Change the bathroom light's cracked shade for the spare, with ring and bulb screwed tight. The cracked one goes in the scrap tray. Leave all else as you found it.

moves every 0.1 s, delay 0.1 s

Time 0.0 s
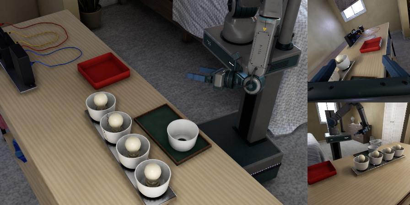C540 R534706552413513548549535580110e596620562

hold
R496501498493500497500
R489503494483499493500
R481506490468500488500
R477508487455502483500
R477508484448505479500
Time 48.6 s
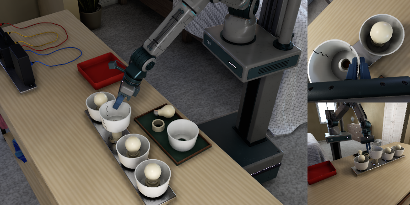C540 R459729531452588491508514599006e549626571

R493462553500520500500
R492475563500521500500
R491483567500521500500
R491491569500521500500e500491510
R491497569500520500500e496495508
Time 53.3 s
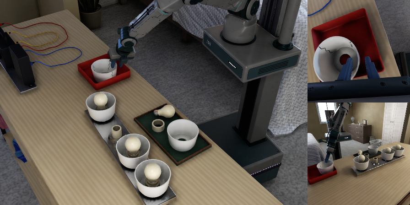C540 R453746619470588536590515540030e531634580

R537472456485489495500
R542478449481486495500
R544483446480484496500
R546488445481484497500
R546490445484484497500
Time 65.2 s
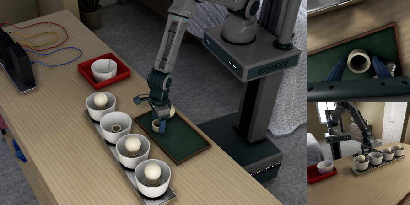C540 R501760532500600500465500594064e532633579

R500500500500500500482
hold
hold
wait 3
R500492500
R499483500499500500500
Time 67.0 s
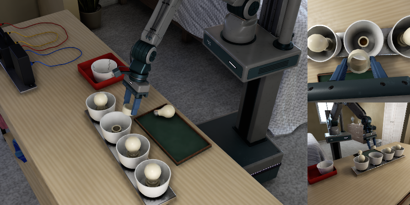C540 R471728519478595479447507585051e531624590

R482510494511496489500
R485511496511497490500
R488513497509498492500
R493516498506498495500
R497512500503499497500
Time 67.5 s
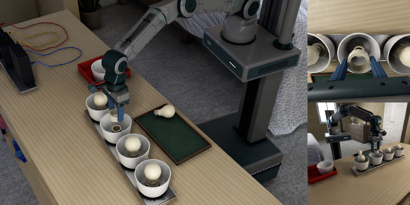C540 R461733516498600497442501582051e521653580

hold
hold
hold
R500501500
R501508500
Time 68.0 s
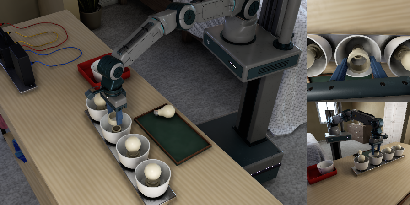C540 R460736516500600500441500581051e521661578

R502516500
R502520500500500501500
R500520499
R500516500
R499512500
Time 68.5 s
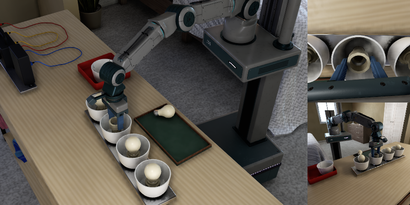C540 R461743516500600500441500581051e520663578

hold
R500502500
R500502500500500500500
hold
R500502500500501500500
R499502500500508500500
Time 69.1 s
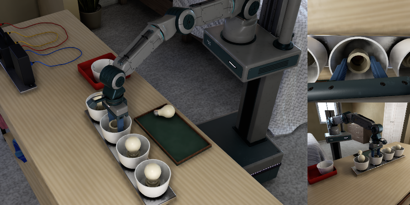C540 R461746516500600500442500581051e520665577

R499501500500515500500
R499501499500519500500
R500501499500520500500
R501501499500520500500
R502501500500518500500
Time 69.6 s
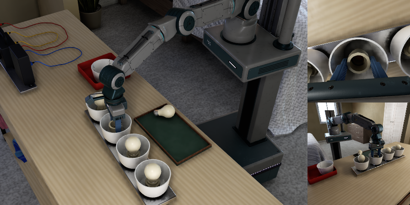C540 R460745516500600500466500594051e521666577

R502501501500505500500
R502501501500490500500
R500501501500482500500
R499500501500480500500
R498500501500480500500
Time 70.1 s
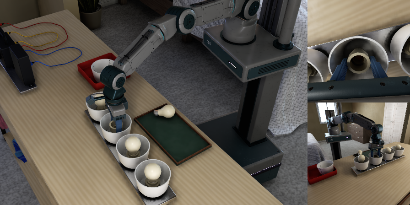C540 R461746516500600500460500592051e521664577

R498500500500482500500
R499500500500489500500
R500500500
R500500500500499501500
hold
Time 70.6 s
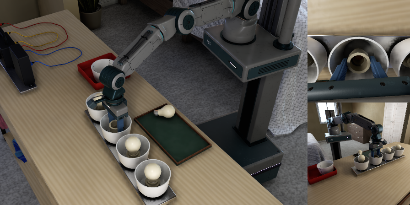C540 R461746516500600500442500581051e520665578

hold
R500506500
R500513500
R500516500
R500512500500502500500
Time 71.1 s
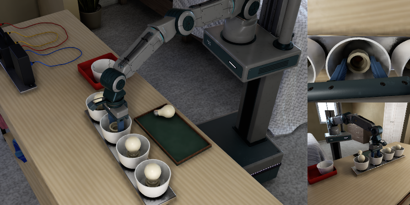C540 R461749516499600500442500581051e520667577

R499506500500515500500
R499502500499530499500
R499500500499544500500
R499500500499551500500
R499500500499555500500
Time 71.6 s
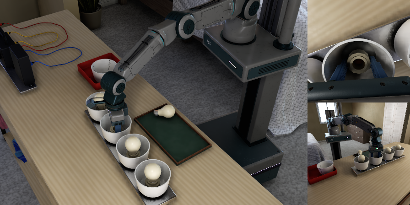C540 R461752516500600500483500599051e521669576

R499500500499556499500
R499500500499556499500
R499500500499555500500
R499500501499555500500
R499500501499555500500
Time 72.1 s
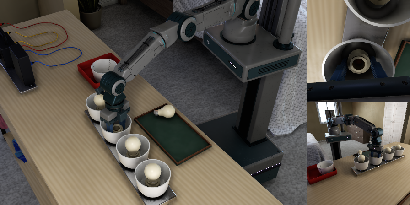C540 R461752516500600500572500569051e522670575

R500500501499556500500
R500500501500556500500
R500500501500555500500
R500500501500555500500
R500500501500555499500
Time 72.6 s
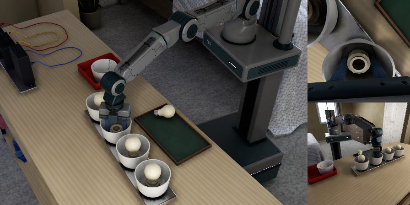C540 R461752516500600500598500479051e523669573

R500500501499555499500
R500500501499555499500
R501500501499556499500
R501500501499556499500
R501500501499555499500
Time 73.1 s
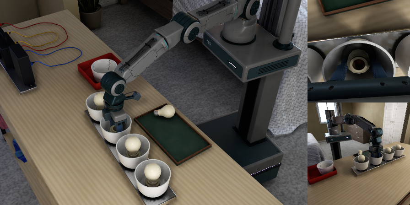C540 R460752516499600500537500407051e525669572

R501500501499555499500
R501500501499556499500
R501500500498556499500
R501500500498555499500
R501500500499555500500
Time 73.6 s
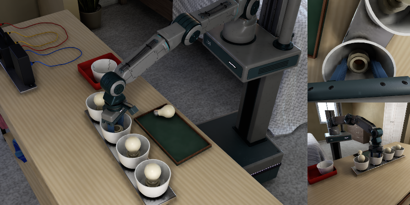C540 R460752516500600500444500417051e526670571

R501500500499555500500
R501500500499555500500
R500500500499555500500
R500500500499556500500
R500501500499556500500
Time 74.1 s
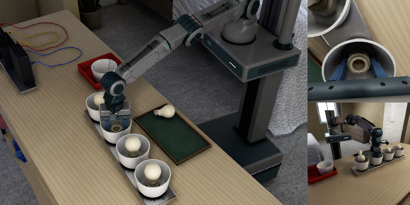C540 R461752516500600500400500499051e527670569

R500501500499555499500
R500501500499551499500
R500500500499534500500
hold
hold
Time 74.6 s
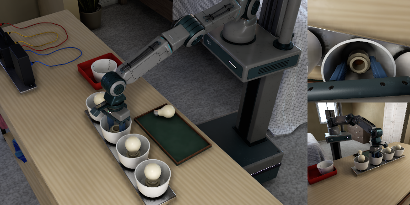C540 R461753516499600500429500570051e528670568

R500500500500500499500
hold
hold
R500500500500500500510
R500500500500500500509
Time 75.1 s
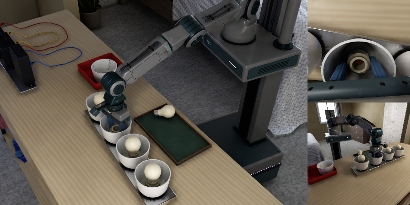C540 R461753516500600500429500570053e528671568

hold
hold
R500500500500497500500
R500500500500485500500
R500500500500470500500
R500500500500457500500e500501500
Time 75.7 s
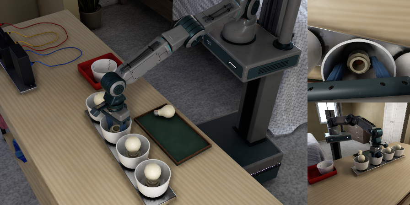C540 R461753516500600500424500565060e528671568

R500499500500449500500
R500500500500445500500
R500499500500444501500
R500500501500444501500
R500499500501445501500
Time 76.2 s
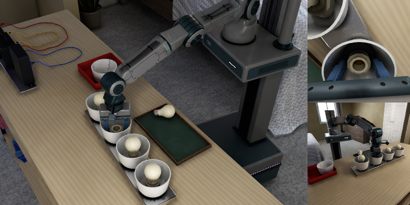C540 R461753516500600500401500483060e527671569

R500500501501445500500
R500500500501445500500
R500500500500444500500
R500500500500444501500
R500500501500445501500
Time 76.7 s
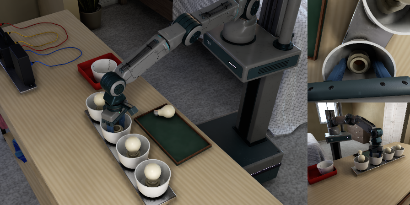C540 R461753516500600500459500409060e526670570

R500499500501445500500
R500499500501444500500
R500500500501444501500
R500500501500445501500
R500499500500445500500
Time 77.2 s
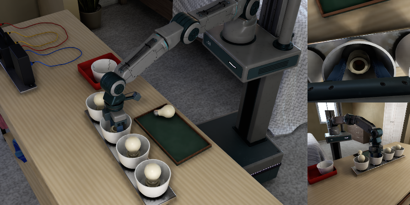C540 R461753516500600500553500415060e525669572

R500500500500445500500
R500500500501444501500
R500499500501444501500
R500499500501445500500
R500500500500445500500
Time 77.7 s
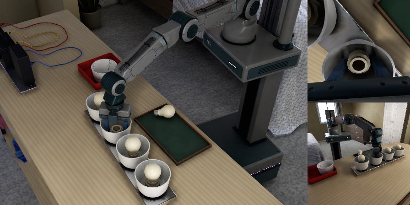C540 R461752516499600500600501496060e523669573

R500500500500445500500
R500499501500444501500
R500500501500444501500
R500499500500445501500
R500500500501445501500
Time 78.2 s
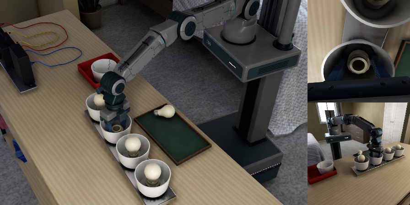C540 R461752516500600499559501581060e521669575

R499500500501445501500
R500500500501444500500
R500500500500444500500
R500500500500448500500
R500499500500467500500
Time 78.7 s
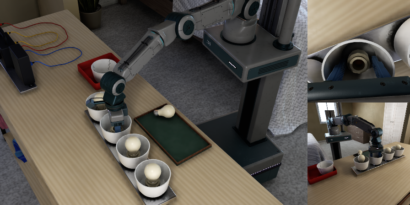C540 R461752516500600500466500594060e520670577

R500500500500486500500
hold
hold
hold
R500500500500501500485
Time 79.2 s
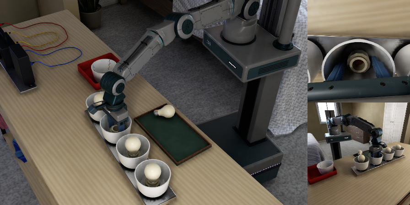C540 R461752516500600500440500580060e520670577

hold
hold
hold
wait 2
R500500501500515500500
R500500501500531500500
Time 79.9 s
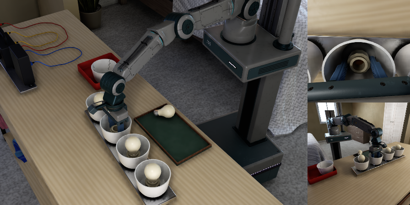C540 R461752516500600500441500581051e520670577

R500500501500545500500
R500500500500551500500
R500500500499555499500
R500500500499555499500
R500500500499555500500
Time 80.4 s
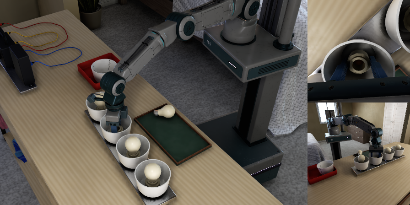C540 R461752516500600500521500598051e521670576

R500500500499555500500
R500500500499556500500
R500500500499556500500
R500500500499555500500
R500500500499555500500
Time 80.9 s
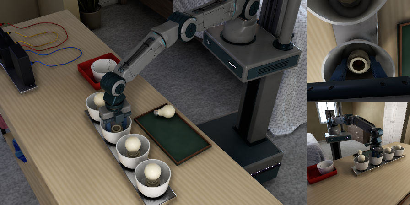C540 R461752516500600500593500538051e522670574

R500500500499556500500
R500500500499556500500
R500500500499555500500
R500500500499555499500
R500500500499555499500
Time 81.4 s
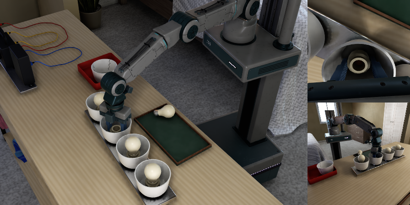C540 R461753516499600500583501445051e524669573

R500500500499556499500
R500500500499556499500
R500500500499555499500
R500500500499555499500e505502496
R500500500499556500500
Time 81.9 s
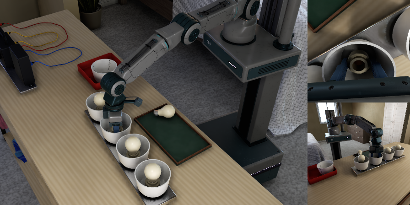C540 R461753516500600501501501400051e525670571

R500500500499556500500
R500500500499555500500
R500500500498555500500
R500500500498555500500
R500500501499556500500
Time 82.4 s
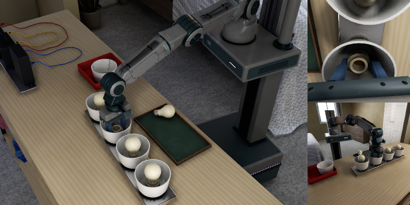C540 R461753516500600500418500443051e527671570

R500500501499556500500
R500500501500556500500
R500500501500555500500
R500500501500555499500
R501500501499552499500
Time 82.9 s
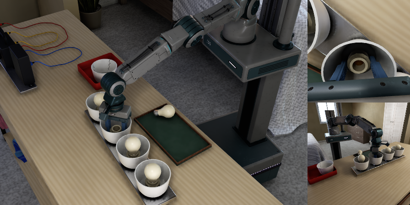C540 R461753516500600500407500537051e528671568

R501500501499534500500
R501500500500514500500
hold
hold
R501500501500499499510
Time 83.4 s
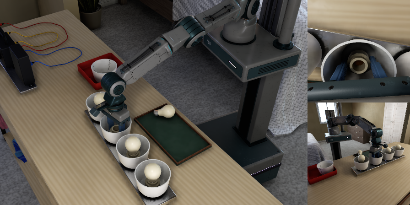C540 R460753516499600500429500570051e529671568

R500500501500499499509
R500500501500500500500
hold
R501500500500497500500
R500500500500484500500
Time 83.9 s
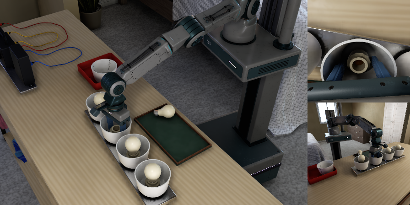C540 R461753516499600500429500570061e529671568

R499500500500469500500
R500499500500456500500
R500500500501448501500
R500500500501444501500
R500500500500446501500
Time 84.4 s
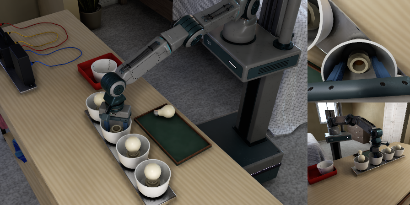C540 R461753516499600500401499511060e528671569

R499499500500465500500
R500499500500486500500
hold
hold
hold
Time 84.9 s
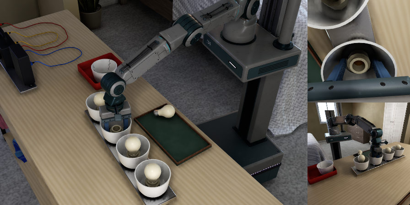C540 R461753516499600500405499470060e527671569

R500500500500500500486
hold
hold
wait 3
R500500501500514500500
R500500501500528499500
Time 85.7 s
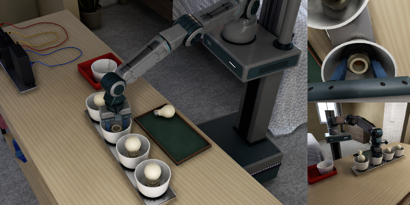C540 R461753516499600500405499470051e527671569

R500500501500534499500
R500500501500531499500
R500500500500525500500
R501500500500518500500
R501500500500510500500
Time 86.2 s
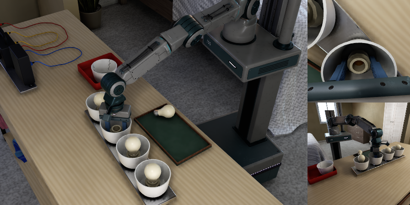C540 R461753516499600500402499518051e528671569

hold
hold
R500500501500506500500
R500500501500511500500
R501500501500513500500
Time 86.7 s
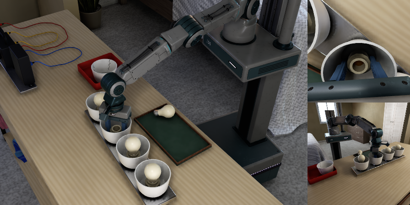C540 R461753516499600500404499529051e528671569

R500500500500512500500
R500500499499510500500
R500500499499508500500
R500500500
hold
